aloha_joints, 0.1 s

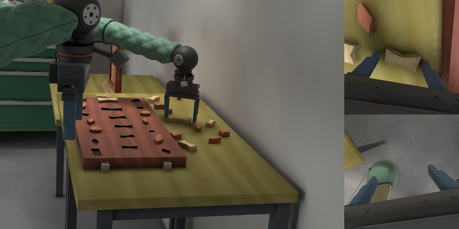R joints 96 89 -77 132 -77 103 -135, 493 -465 234, 0 0 -100, 0 -100 0, 110. L joints 81 62 -89 100 84 -84 -67, 770 428 -9, 0 0 -100, -96 27 0, 91. Torso joints 628. Base. Camera 605 -1499 568, 7 96 -28, 100 -5 8
[1.418, 1.090, -1.560, 1.751, 1.472, -1.458, -1.177, 0.83, 1.667, 1.545, -1.336, 2.309, -1.348, 1.806, -2.351, 1.00, 0.628, 0.000, 0.000, 0.000]

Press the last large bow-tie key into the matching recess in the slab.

[1.416, 1.089, -1.560, 1.750, 1.470, -1.457, -1.177, 0.83, 1.667, 1.546, -1.336, 2.309, -1.348, 1.806, -2.351, 1.00, 0.628, 0.000, 0.000, 0.000]
